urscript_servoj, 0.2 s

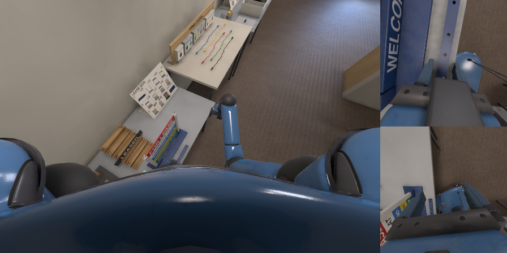R joints -2 7 104 1 -103 -157, 502 -198 305, 14 2 -99, -35 -93 -7, 94. L joints -36 -24 78 -4 -29 9, 258 99 32, 36 -21 -91, -50 -86 0, 48. Torso joints 835. Base. Camera 92 -2 1039, 43 -1 -90, -3 -100 0
servoj([-0.0356, 0.1246, 1.8212, 0.0118, -1.8039, -2.7388]) # right
rq_move(0) # right
servoj([-0.6201, -0.4220, 1.3584, -0.0765, -0.5060, 0.1536]) # left
rq_move(124) # left
set_torso([0.835])
set_base([0.000, 0.000, 0.0000])

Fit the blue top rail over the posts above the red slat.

servoj([-0.6214, -0.3992, 1.2980, -0.0824, -0.4701, 0.1612]) # left
set_base([0.000, 0.000, 0.0003])
